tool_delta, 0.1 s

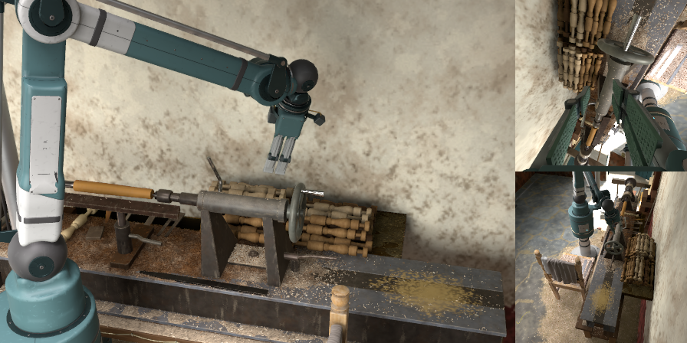R 39 901 1740, -21 93 29, -2 30 -95, 50. Camera 1274, -1 48 88, 100 1 0

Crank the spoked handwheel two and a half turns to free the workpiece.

R543524488504505508500
